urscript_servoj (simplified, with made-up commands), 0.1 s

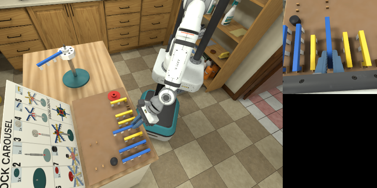R joints 1 25 123 -84 28 -56, 586 -118 945, 41 -48 -77, -76 -65 0, 11. Torso joints 494. Base. Camera 892 -51 1605, -60 -10 -80, -28 96 9
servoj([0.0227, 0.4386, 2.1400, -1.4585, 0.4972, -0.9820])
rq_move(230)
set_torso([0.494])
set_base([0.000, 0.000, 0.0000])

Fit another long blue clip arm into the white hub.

servoj([0.0188, 0.3558, 2.1019, -1.2181, 0.5623, -1.1989])
rq_move(254)
